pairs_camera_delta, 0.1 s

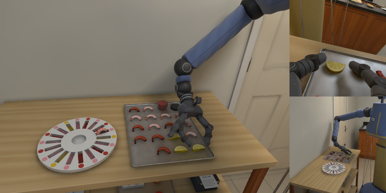R 215 173 768, 13 81 -57, -95 -6 -29, 94, tips 0 -36 175, 15 125 156, -15 36 178. Base. Camera 567, 3 -87 -49

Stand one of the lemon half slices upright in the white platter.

position x=+1 y=+3 z=+0 grip=-1 middle middle_x=+0 middle_y=+0 middle_z=+0
